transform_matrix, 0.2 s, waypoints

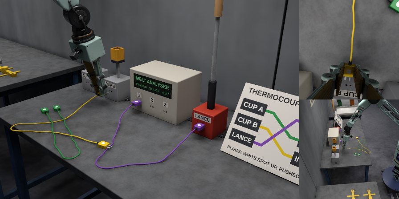R 611 -630 71, 19 -16 -97, 60 80 -1, 25. Base. Camera -662 -993 585, 91 11 -39, 11 -99 0
matrix: -0.774 0.603 0.195 0.611 0.583 0.798 -0.156 -0.630 -0.249 -0.008 -0.968 0.071; gripper: 0.025
base: 0.000 0.000 0.000

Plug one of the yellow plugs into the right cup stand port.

matrix: -0.774 0.598 0.207 0.618 0.578 0.801 -0.154 -0.631 -0.258 0.000 -0.966 0.068; gripper: 0.000
base: 0.000 0.000 0.001
